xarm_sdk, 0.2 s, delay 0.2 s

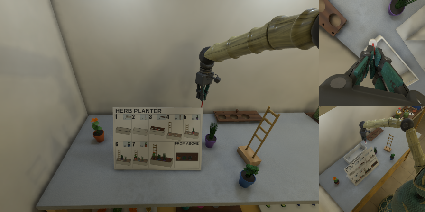R 898 -255 223, -1 0 -100, -51 86 0, 6. Base. Head -1 34. Camera 138 -3 680, 83 -1 -56, -2 -100 0
arm.set_servo_cartesian([898.2, -255.5, 223.4, 180.0, -0.4, -149.3])
arm.set_gripper_position(42)
base.move(0.0, 0.0, 0.0)
head.move(-1.0, 34.3)

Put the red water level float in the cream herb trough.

arm.set_servo_cartesian([931.4, -207.7, 212.0, 180.0, -0.2, -149.3])
arm.set_gripper_position(52)
base.move(0.2, 0.0, 0.0)
